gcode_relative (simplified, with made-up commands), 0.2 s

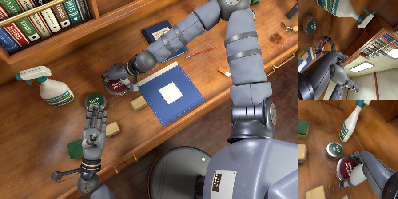R 519 -325 70, 1 12 -99, 100 1 1, 85, tips 17 -2 125, 21 98 125, 4 99 125, -13 94 121, -27 95 107. L 523 -121 253, -21 -51 84, -39 83 41, 96, tips 15 10 124, 21 -104 124, 4 -104 125, -13 -105 122, -28 -103 103. Camera 364 0 868, 1 -35 -94, -98 -21 6

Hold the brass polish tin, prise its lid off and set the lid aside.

T1 G91 G1 X0.4 Y13.3 Z42.3 A2.6 B-1.9 C1.7 S70.1
T1 M100 (thumb) -1.6 -0.3 0.5
